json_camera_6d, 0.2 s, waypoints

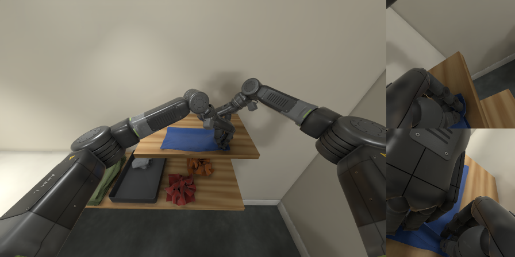R 124 5 612, -3 81 58, -99 -10 10, 0, tips 16 38 124, 22 51 125, 4 48 126, -13 47 121, -28 49 109. L 120 66 525, 3 81 58, -99 11 -9, 0, tips 13 -37 125, 25 -47 125, 4 -53 126, -13 -48 122, -28 -49 109. Base. Head 0 35. Camera 707, 0 -81 -58
{"right": {"position": [0.124, 0.005, 0.612], "rotation": [-0.136, 0.573, -0.808, -0.990, -0.100, 0.096], "gripper": 0.000, "thumb": [0.016, 0.038, 0.124], "index": [0.022, 0.051, 0.125], "middle": [0.004, 0.048, 0.126], "ring": [-0.013, 0.047, 0.121], "little": [-0.028, 0.049, 0.109]}, "left": {"position": [0.120, 0.066, 0.525], "rotation": [0.138, 0.576, -0.806, -0.990, 0.108, -0.092], "gripper": 0.000, "thumb": [0.013, -0.037, 0.125], "index": [0.025, -0.047, 0.125], "middle": [0.004, -0.053, 0.126], "ring": [-0.013, -0.048, 0.122], "little": [-0.028, -0.049, 0.109]}, "base": [0.000, 0.000, 0.000], "head": [0.001, 0.618]}

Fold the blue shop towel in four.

{"right": {"position": [0.125, 0.007, 0.615], "rotation": [-0.137, 0.572, -0.809, -0.990, -0.099, 0.098], "gripper": 0.000, "thumb": [0.018, 0.060, 0.115], "index": [0.020, 0.039, 0.120], "middle": [0.005, 0.040, 0.122], "ring": [-0.013, 0.047, 0.121], "little": [-0.028, 0.049, 0.109]}, "left": {"position": [0.120, 0.070, 0.527], "rotation": [0.138, 0.574, -0.807, -0.990, 0.106, -0.094], "gripper": 0.000, "thumb": [0.017, -0.064, 0.115], "index": [0.020, -0.036, 0.119], "middle": [0.004, -0.045, 0.122], "ring": [-0.013, -0.047, 0.121], "little": [-0.027, -0.049, 0.109]}, "base": [0.000, 0.000, 0.000], "head": [0.001, 0.618]}
